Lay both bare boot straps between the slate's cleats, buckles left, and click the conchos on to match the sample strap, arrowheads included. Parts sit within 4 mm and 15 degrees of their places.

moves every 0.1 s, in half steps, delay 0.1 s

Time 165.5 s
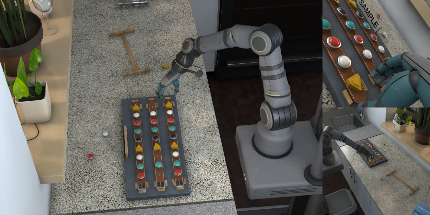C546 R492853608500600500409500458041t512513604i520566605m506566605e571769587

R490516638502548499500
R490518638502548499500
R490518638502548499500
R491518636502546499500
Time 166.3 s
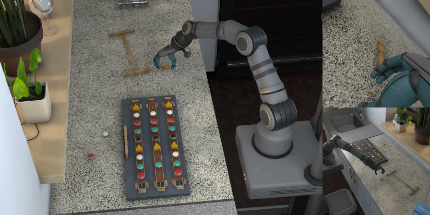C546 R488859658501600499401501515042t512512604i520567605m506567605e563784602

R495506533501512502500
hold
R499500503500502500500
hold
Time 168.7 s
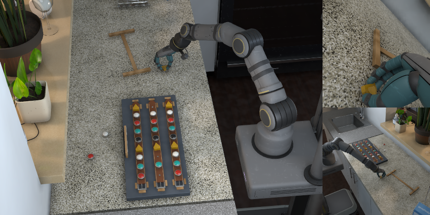C546 R486863659500600501401500515015t513526604i520552605m506555605e561786604

R481482399497454499500
R481484399497454499500
R481484399497454499500
R481484399500456500500
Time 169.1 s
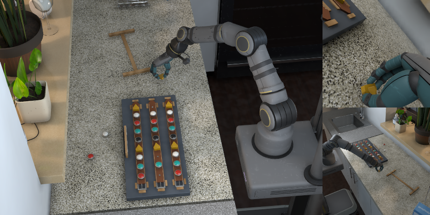C546 R483860642500600500401500489015t513526604i520552605m506555605e563782601

R481484399500454500500
R481486399500454500500
R481486399499454498500
R481488399499456498500
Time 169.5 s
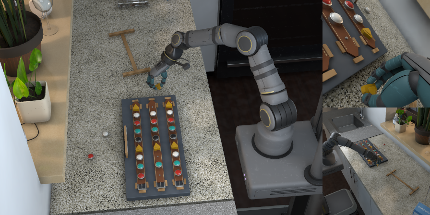C546 R480857625500600501407500462015t513526604i520552605m506555605e563779597

R482492401497456499500
R482498407498458501500
R486504425498466501500
R490508448500476500500
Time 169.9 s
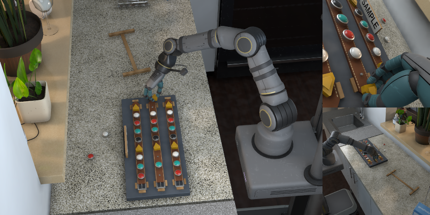C546 R477856607500600500421500439015t513526604i520552605m506555605e561778595

R494506472
hold
hold
R500500500
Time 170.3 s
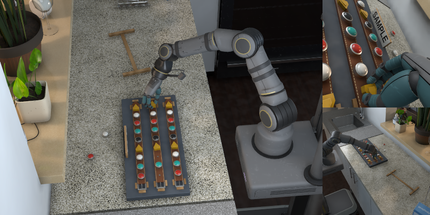C546 R476857601500600501428501431015t513526604i520552605m506555605e559778594

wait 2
R499504503
R499508503498500501500
R499510503
R498510501
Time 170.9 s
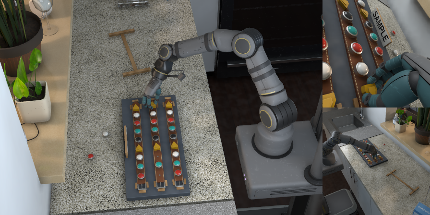C546 R476858601500600500428500431015t513526604i520552605m506555605e559779594

R500508500
R500508500
hold
hold
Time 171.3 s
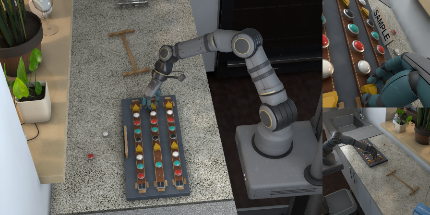C546 R476859601500600500428500431015t513526604i520552605m506555605e559779595

hold
R500500500t500505499i499498499m500496499
Rt501500500i500499500m500499500
Rt500499500i500501500m500501500
Rt500499500i500502500m500502500
Rt500498500i500503500m500502500
Rt500497500i500503500m500503500
Rt500493500i500508500m500507500
Rm500505500
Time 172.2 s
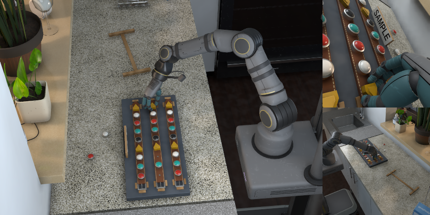C546 R476859601500600500428500431021t513523604i520555605m506558605e559779595

R497492499t500497500i500504500m500502500
R494472496t500496500i500503500m500502500
R484456489500504500500t500496500i500504500m500503500
R459456472500512500500t500494500i500505500m499505500
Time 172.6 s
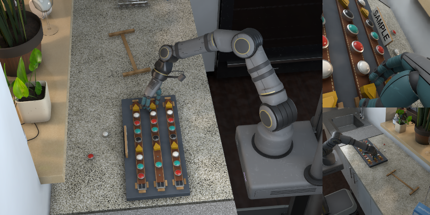C546 R476858601500600500428500431032t513517604i520562605m506562605e559779595

R432468456500522500500
R408478441500528500500m500502500
R395482433500534500500
R391488428500536500500
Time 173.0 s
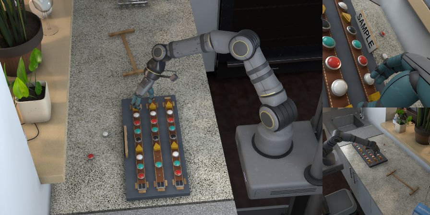C546 R466852595500600500421500439042t513512604i520566605m505567605e555778590

R390494426500536500500
R388494427501536502500
R394502429501534502500
R408524441501530502500
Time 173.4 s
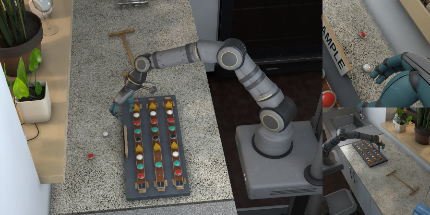C546 R447850582501600499410501457043t513511604i520567605m506567605e543782582

R429548453501522502500
R451558469501516502500
R470552483501510502500
R487532491
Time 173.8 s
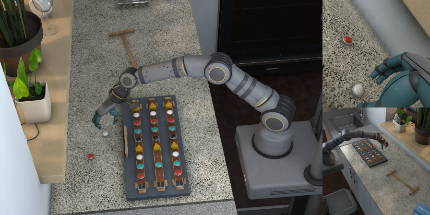C546 R434856573501600500404501471043t513511604i520567605m506567605e533790575

R495514498
hold
hold
R501508502
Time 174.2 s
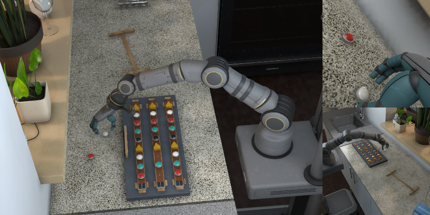C546 R432860572500600500404500473043t513511604i520567605m506567605e531793574

R501518502t500503500i500498500m500498500
R501526502t500505500
R501526502t500502500m500498500
R501522502t500506500i500494500m500493500
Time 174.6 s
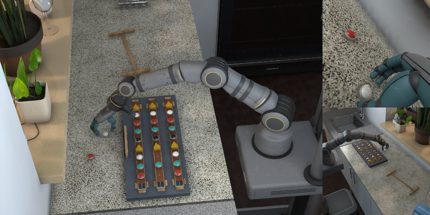C546 R432863572500600500404500473038t513514604i520565605m506566605e531793574

R500514500t500511500i500489500m500488500
R500508500i500489500m500488500
R500502500t500509500m500494499
Rt500497500i500498500m500499499
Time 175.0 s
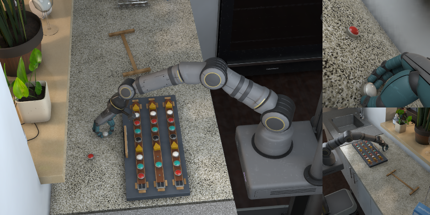C546 R432866572500600500404500473020t513522605i521555605m506555606e530794575

Rt500503499i499499500m500497499
Rt501509497i499497499m499494498
R501498502t501514496i499495498m499493497
R504488498m500494498
R511470495i499494498m500493498
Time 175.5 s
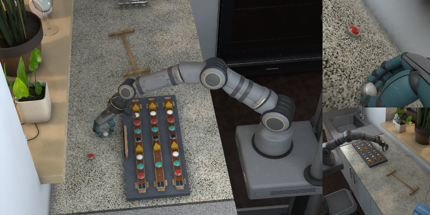C546 R432866572500600500404500473019t513523604i520555605m505554605e530794575

R524440485500498500500
R541418475500496500500
R560414462500494500500
R575430453500492500500
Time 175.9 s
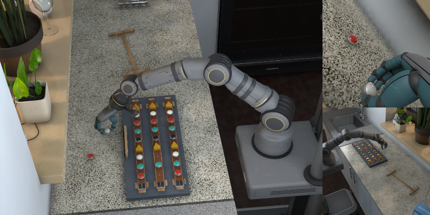C546 R435858570500600500404500472018t513523604i520554605m505554605e534788574

R588462443500490500500
R598492436499490498500
R606506433499490498500
R608508432499488498500
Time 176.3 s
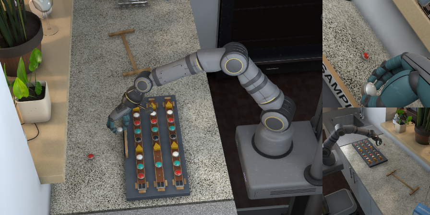C546 R449849561499600500406499467018t513523604i520554605m505554605e547774571

R608510432501488497500
R606516433501488497500
R597522439499490498500
R585526446499492498500
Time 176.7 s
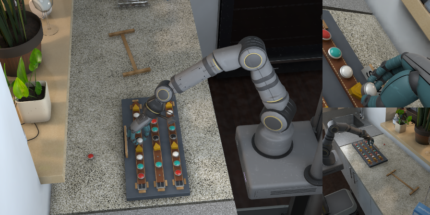C546 R468851549499600500408500461018t513523604i520554605m505554605e560766567

R563528461499494498500
R541528475
R521518488
R507510497499498498500
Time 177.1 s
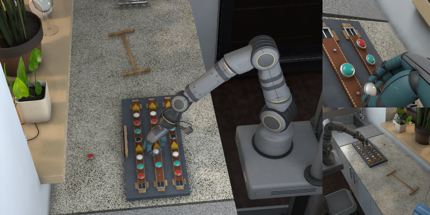C546 R481856541500600500409500458018t513523604i520554605m505554605e566763564

hold
Rt499512497i499494499
hold
hold
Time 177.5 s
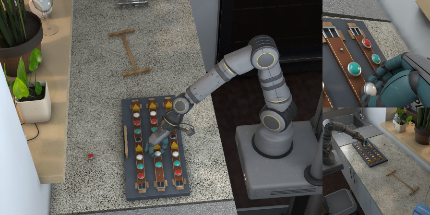C546 R482857540500600500410500457018t513523604i520554605m505554605e566764564

R498502501
R498506501
R497510499
R498510501
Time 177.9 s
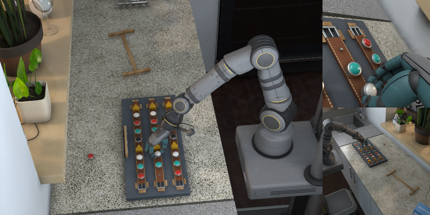C546 R481857540500600500410500457018t512523604i520554605m505554605e566764564

R500510500t501508498i499497499m500495498
R500508500
hold
hold
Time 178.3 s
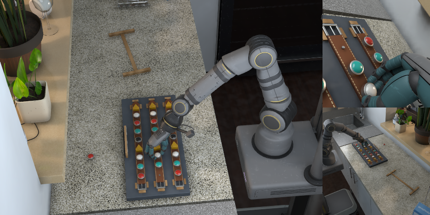C546 R481859540500600500410500457019t512523604i520554605m505554605e565764565

hold
R499500503t500504499i500498499m500498499
Rt500501500i501500500m500499500
R499498503t500499500i500501500m500501500
Rt500498500i500502500m500502500
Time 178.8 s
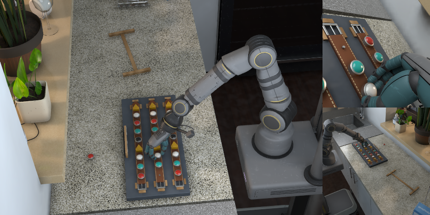C546 R481859540500600500410500457020t512522604i520555605m505555605e564764565

Rt500498500i499502500m500502500
Rt500497500i500503500m500503500
R500500500t500496500i500506500m500506500
hold
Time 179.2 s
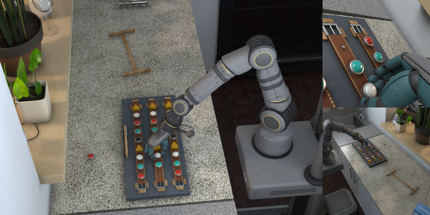C546 R481859540500600500410500457025t512520604i520557605m505557606e565764565

R497494499
R492478501501502502500t501497500i500503500m500503500
R475462503501506502500t501496500i500503500m500503500
R443454506500514500500i500503500m500503500
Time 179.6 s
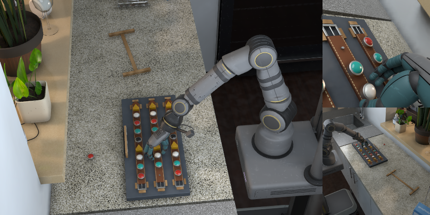C546 R481858540500600500410500457034t512517604i520563605m505563605e565764565

R409458508500522500500t500497500i500503500m500503500
R380472510500528500500t500497500
R367482511500532500500t500498500
R361490512500534500500
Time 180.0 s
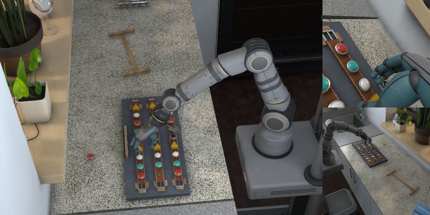C546 R468851541500600500406500467041t513513604i520566605m505566606e559766562

R359498513501536502500
R361512512501536502500
R364528510501534502500
R373542511501532502500
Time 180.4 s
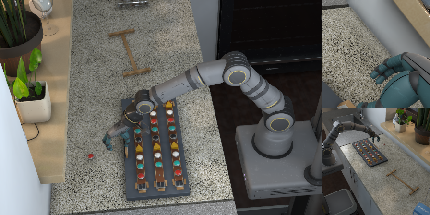C546 R444850543501600500401501487042t513512604i520567605m505567606e543776557

R389550511502528504500
R416544507502520504500
R443534506499514503500
R470518502
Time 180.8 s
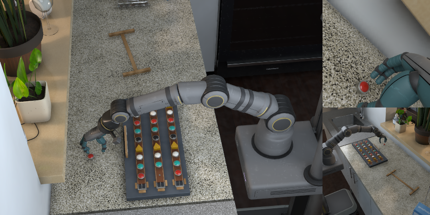C546 R426857545501600500400501503042t513512604i520567605m505567606e527796552

hold
hold
R501498502501500502500
hold
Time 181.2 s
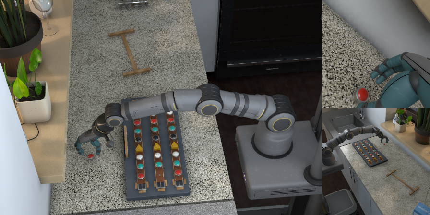C546 R420860545500600500400500507042t513512604i520567605m505567606e524803552

hold
hold
R501512502
R502522504t500502500i500498500m500498499
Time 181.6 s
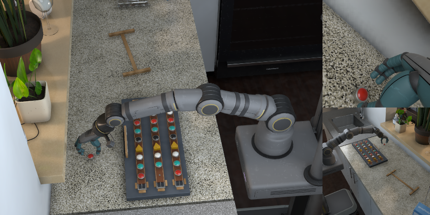C546 R421860545500600500400500507042t513512604i520567605m505567606e525802551

R502530504t500505500
R501528502t500502500m500498500
R500522500t500507500i500494500m500493500
R500516500t500511500i500489500m500489500
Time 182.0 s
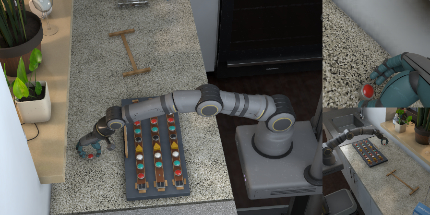C546 R421865545500600500400500507037t513515604i520565605m505565605e524803551

Rt500511500i500488500m500488500
Rt500503500i500497500m500498500
Rt500506498i499499499m500498499
Rt501511497i499497499m500497498
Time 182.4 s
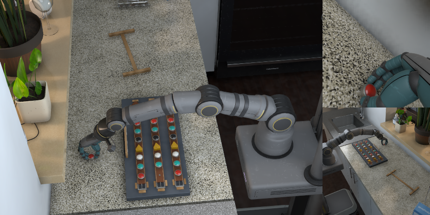C546 R421866545500600500400500507021t513521605i520555605m505555605e524804551

Rt501514497i499495499m500494498
R501500502t501512497
R506490499500498500500t501512497i499494498m499493498
R517476494500494500500i499493498
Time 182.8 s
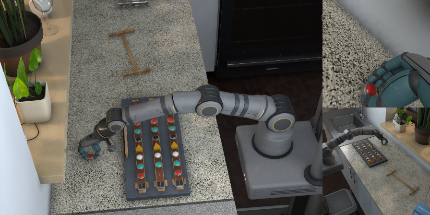C546 R421866545500600500400500507019t513524604i520555605m506555605e524804551

R543458483500486500500
R571446473500478500500
R593438463499472498500
R606434459499468498500
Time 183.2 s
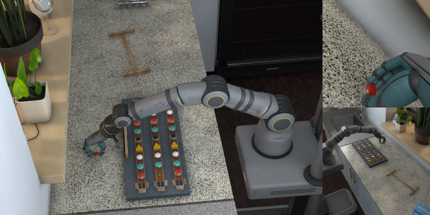C546 R429859542499600500400499499018t513524604i519554605m505554605e529793552

R612444456499464498500
R617460454499462498500
R620480450499460498500
R624494449499460498500
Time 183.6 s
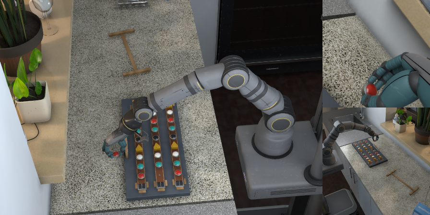C546 R448850534499600500403499478018t513524604i519554605m505554605e543776555

R625506451499460498500
R623512451501460497500
R616520455501462497500
R604526458499464498500t500512497
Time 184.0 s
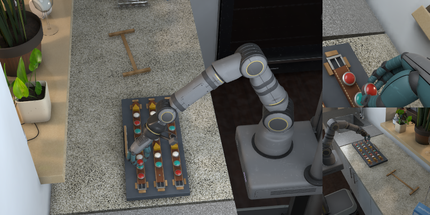C546 R467851527499600500409499458018t513524604i520554605m505554605e556767559

R578530469499474498500
R553528481499482498500
R526518490
hold
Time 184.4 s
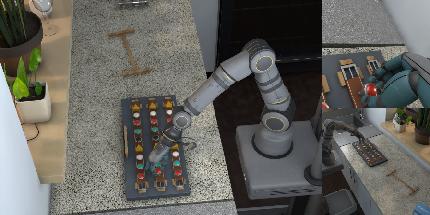C546 R483856520500600500418500443018t512523604i519554605m505554605e562765561

hold
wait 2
R498504501
R497510499
R499512498
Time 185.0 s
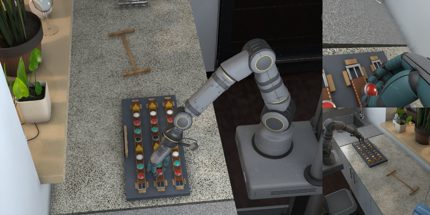C546 R483857520500600500419500442018t512523604i519554605m505554605e562765561

R500510500
R501508502
R499508503
hold
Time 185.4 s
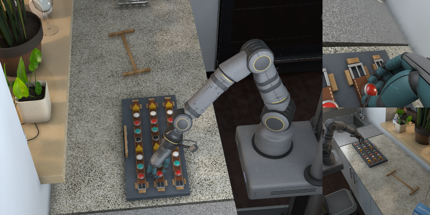C546 R483859520500600500419500442018t512523604i519554605m505554605e561765562

hold
hold
Rt500506498i500497499m500497499
R498500501t500499500i500499500m500499500
Ri500501500m500501500
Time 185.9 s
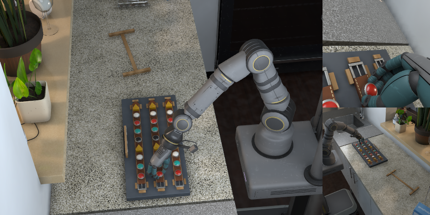C546 R483859520500600500419500442018t512523604i520554605m505554605e561765562

Rt500499500i500502500m500502500
Rt500499500i500503500m500503500
Rt500498500i500503500m500503500
Rt500495500i500505500m500506500
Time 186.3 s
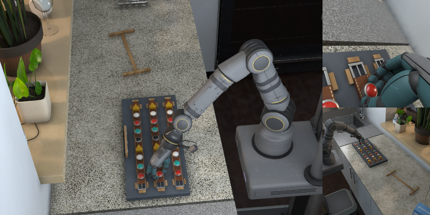C546 R483859520500600500419500442023t512521604i520556605m505556605e560765562

R500498500i500505500
hold
R501494502500496500500t501497500i500503500m501503500
R501486502500490500500
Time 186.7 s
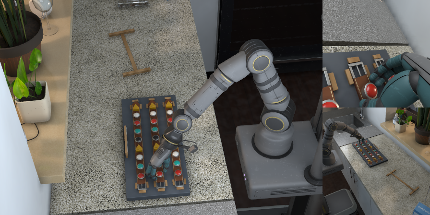C546 R483859520500600500419500442033t512517604i520562605m505562605e561765562

R499478503500482500500
R498476501500474500500
R498476501500466500500
R499478503500462500500
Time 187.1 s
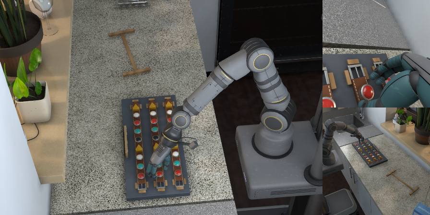C546 R483856520500600500424500435036t513515604i520563605m506564605e561765563

R499482503498462501500t500505500i500496500m500496500
R499490503497468499500m500495500
R498498501499476498500t500505500i500496500
Rt500504500i500496500m500495500
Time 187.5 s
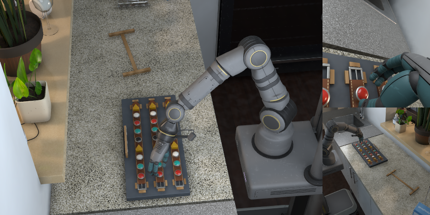C546 R483853520500600500440500420030t513518604i520561605m506561605e559767568

R500502500500494500500t500504500i500496500m500495500
Rt500504500i500496500m500495500
Rt500504500i500496500m500495500
Rt500504500i500496500m500495500
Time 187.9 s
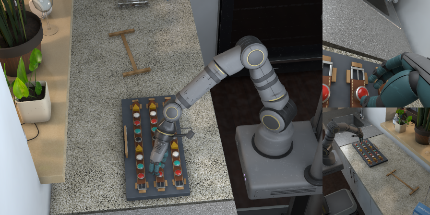C546 R483854520500600500445500416021t513522604i520556605m506555605e558767569

Rt499504500i500496500m500495500
Rt499504500i500496500m500495500
R499514503t500504500i500496500m500495500
R499534503t500504500i500496500m500495500
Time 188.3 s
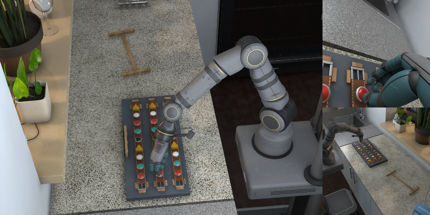C546 R483854520500600500445500416010t513527604i520551605m506549605e558767569

R499542503t500505500i500496500m500495500
Rt500505500i500496500m500496500
R502506504502502499500t500505500i500496500
R502484505t500501499i500495500
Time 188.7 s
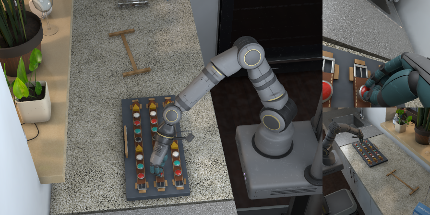C546 R483857520499600500445499416001t513530605i520547605m505542603e555769570

R500476529501504497500t500506498i500498499
R495478566499508498500t501511496i499496498m499497498
R493500573500510500500t501511497m499497498e515500528
R495530553t501510497i499497499m499496498e494510531
